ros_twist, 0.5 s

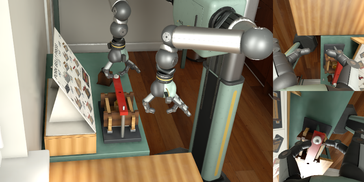R 429 -75 167, 0 0 -100, -99 -13 -1, 35, tips 0 -27 129, 23 98 133, 0 25 131, -23 102 129. L 413 307 222, 0 0 -100, 93 -36 0, 41, tips 0 30 129, 23 -102 129, 0 -29 131, -23 -100 131. Base. Camera 1033 1304 1078, -38 -74 -55, -91 42 6

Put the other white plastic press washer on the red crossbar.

right_twist: {linear: {x: -0.001, y: -0.004, z: 0.023}, angular: {x: 0.00, y: 0.00, z: 0.00}}
right_gripper: {position: 0.035}
right_thumb: {thumb_x: 0.000, thumb_y: 0.000, thumb_z: 0.000}
right_index: {index_x: 0.000, index_y: 0.005, index_z: -0.006}
right_middle: {middle_x: 0.000, middle_y: 0.000, middle_z: 0.000}
right_ring: {ring_x: 0.000, ring_y: 0.002, ring_z: -0.002}
left_twist: {linear: {x: 0.000, y: 0.000, z: 0.000}, angular: {x: 0.00, y: 0.00, z: 0.00}}
left_gripper: {position: 0.042}
left_thumb: {thumb_x: 0.000, thumb_y: 0.000, thumb_z: 0.000}
left_index: {index_x: 0.000, index_y: 0.000, index_z: 0.000}
left_middle: {middle_x: 0.000, middle_y: 0.000, middle_z: 0.000}
left_ring: {ring_x: 0.000, ring_y: 0.000, ring_z: 0.000}
cmd_vel: {linear: {x: 0.000, y: 0.000}, angular: {z: 0.000}}
